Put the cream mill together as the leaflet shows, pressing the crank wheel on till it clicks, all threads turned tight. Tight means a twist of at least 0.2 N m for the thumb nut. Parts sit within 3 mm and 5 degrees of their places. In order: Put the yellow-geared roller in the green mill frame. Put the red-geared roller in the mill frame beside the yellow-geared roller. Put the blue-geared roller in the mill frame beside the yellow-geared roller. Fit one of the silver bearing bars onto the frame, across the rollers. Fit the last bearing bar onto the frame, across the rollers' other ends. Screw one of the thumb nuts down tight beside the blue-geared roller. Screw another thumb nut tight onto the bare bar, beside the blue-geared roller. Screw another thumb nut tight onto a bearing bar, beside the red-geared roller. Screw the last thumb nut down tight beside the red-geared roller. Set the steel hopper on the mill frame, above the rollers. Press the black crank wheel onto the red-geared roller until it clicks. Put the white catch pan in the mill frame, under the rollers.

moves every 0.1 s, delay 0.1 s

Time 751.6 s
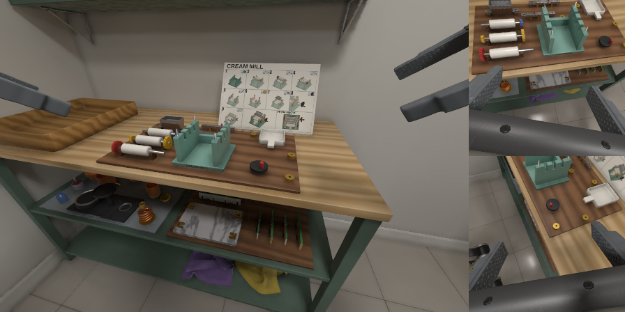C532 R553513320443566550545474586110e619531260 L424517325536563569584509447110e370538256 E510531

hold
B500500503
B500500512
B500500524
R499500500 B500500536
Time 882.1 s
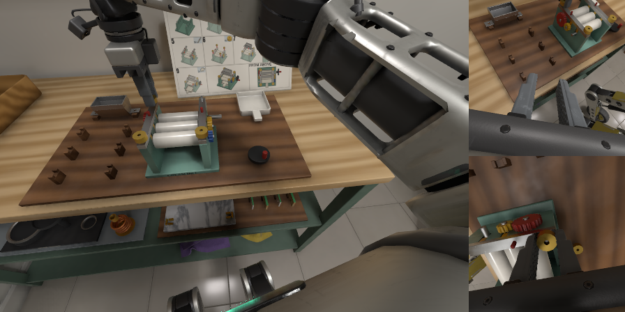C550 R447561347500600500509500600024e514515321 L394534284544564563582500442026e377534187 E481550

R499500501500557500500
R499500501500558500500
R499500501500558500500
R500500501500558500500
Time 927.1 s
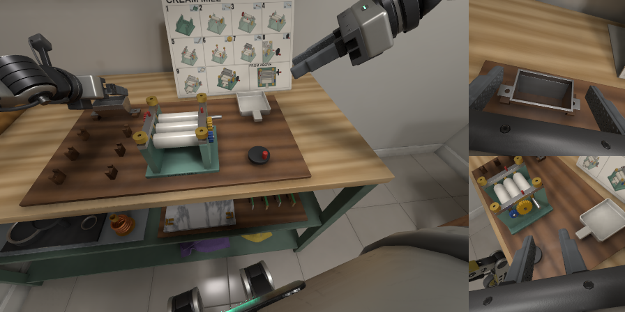C550 R523539341426564520526500596031e617527287 L403572370489559580599500513108e382525260 E481550

L500516506e505506508
L500517506
L500515505
L500510504
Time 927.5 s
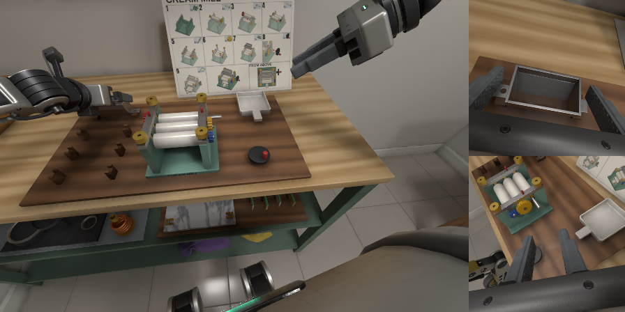C550 R523539341426565520526500596031e617527287 L403578372489559580599500513108e384529262 E481550

L500505502
hold
hold
L500500500500500499460
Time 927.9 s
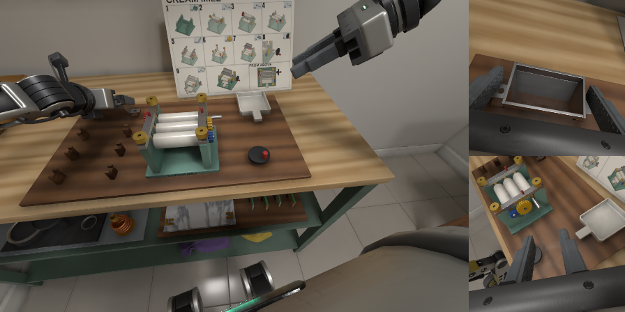C550 R523539341426564520526500596031e617527287 L403580373489559580599500513108e384529263 E481550

L500500500500500499460
L500500500500500500460
L500500500500500500490
L500500500500500500490
L500500500500500500490
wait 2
L500495500
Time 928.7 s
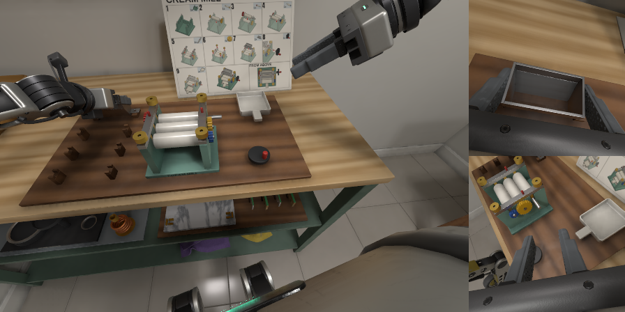C550 R523539341426564520526500596031e617527287 L403580373490559580599499513087e384529263 E481550

L501490500
L504481498
L508474495
L517469491e499482497
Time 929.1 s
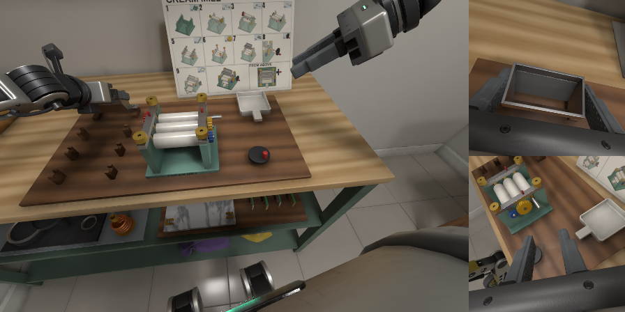C550 R523539341426565520526500596031e617527287 L406570371490559580599499513087e384526262 E481550

L525467487e500479497
L530467483
L533466482
L534468481
